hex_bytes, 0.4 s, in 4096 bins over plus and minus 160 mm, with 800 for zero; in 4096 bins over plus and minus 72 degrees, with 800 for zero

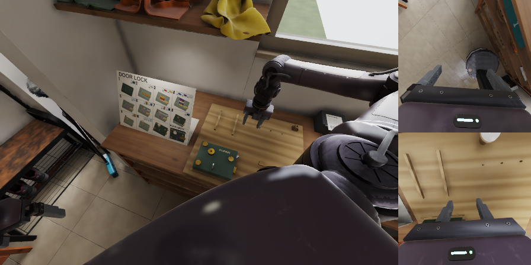R 252 566 439, 0 100 -1, 94 0 -33, 56. L -409 433 13, 0 100 0, 86 0 50, 110. Base. Head -30 56. Camera 697, 0 83 56, 100 0 0

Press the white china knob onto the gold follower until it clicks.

C2A9E38008008008007EA800800800800800800000800800800800800
